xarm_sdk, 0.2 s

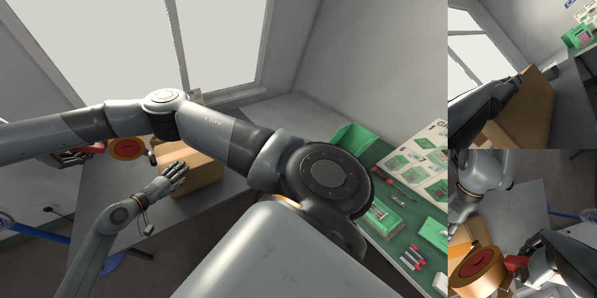R 631 22 328, 36 -80 -48, 3 52 -85, 16, tips 17 30 123, 25 63 124, 6 62 124, -13 54 120. L 447 -118 117, 13 -45 -88, -24 85 -47, 28, tips 58 -103 74, 33 -143 97, 6 -153 101, -22 -144 97. Base. Head -45 48. Camera 106 -55 674, 47 -47 -74, -71 -71 0
right.set_servo_cartesian([630.6, 21.6, 328.0, -119.1, 12.4, -162.7])
right.set_gripper_position(137)
right.move_thumb(17.4, 30.3, 123.3)
right.move_index(25.0, 63.0, 124.1)
right.move_middle(5.6, 61.7, 124.4)
right.move_ring(-13.2, 53.9, 119.5)
left.set_servo_cartesian([446.7, -117.6, 117.0, -152.1, 0.1, -164.0])
left.set_gripper_position(250)
left.move_thumb(57.9, -103.0, 74.0)
left.move_index(33.3, -142.7, 96.5)
left.move_middle(5.6, -152.9, 101.4)
left.move_ring(-21.9, -144.4, 96.9)
base.move(0.0, 0.0, 0.0)
head.move(-44.9, 47.9)

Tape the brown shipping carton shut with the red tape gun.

right.set_servo_cartesian([630.7, 21.3, 328.7, -118.6, 12.0, -162.7])
right.set_gripper_position(1)
right.move_thumb(18.2, 65.2, 106.4)
right.move_index(23.9, 43.7, 117.0)
right.move_middle(5.6, 49.2, 119.1)
right.move_ring(-13.1, 53.7, 119.5)
left.set_servo_cartesian([446.7, -116.1, 109.2, -154.0, 0.1, -164.3])
left.set_gripper_position(114)
left.move_index(32.3, -136.6, 102.8)
left.move_middle(5.6, -148.9, 105.9)
left.move_ring(-21.3, -141.6, 99.7)
